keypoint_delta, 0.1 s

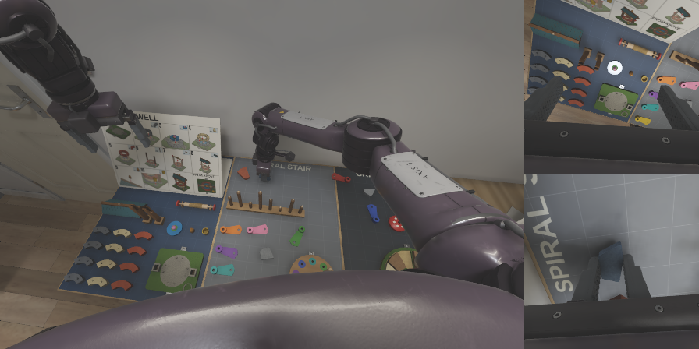R 12 675 449, 0 100 0, -16 0 -99, 25. L -337 358 326, 0 100 0, 99 0 14, 110. Base. Head -8 56. Camera 704, 0 83 56, 100 0 0

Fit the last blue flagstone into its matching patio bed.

R516477491501499490501499510 L500500500499500500499500500 B500500500 E500500
